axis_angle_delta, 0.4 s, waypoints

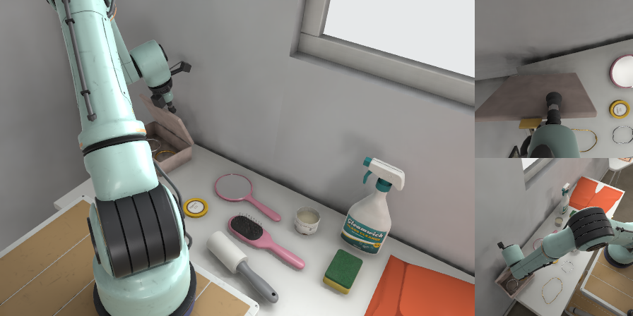R 752 305 165, 33 -5 -94, -1 -100 5, 40. Camera 16 -364 814, 66 39 -64, 55 -83 6

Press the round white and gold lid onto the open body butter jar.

position: -6.7 1.2 -4.4; rotation: 0.18 0.98 0.00 12.2
